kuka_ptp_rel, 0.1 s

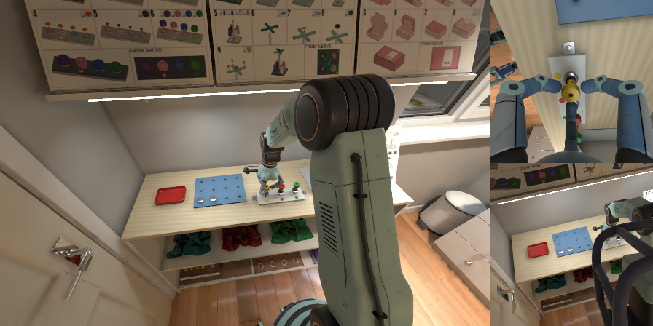R joints 14 26 105 2 42 35, 458 -122 68, 0 0 -100, 62 -78 0, 32, tips 0 -24 133, 21 12 132, -21 12 133. Torso joints 288. Base. Head -25 42. Camera 48 175 666, 67 -31 -67, -42 -91 0

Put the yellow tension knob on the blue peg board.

PTP_REL {A1 -0.05, A2 -0.09, A3 0.17, A4 -0.14, A5 -0.27, A6 11.32}
GRIP(32.0)
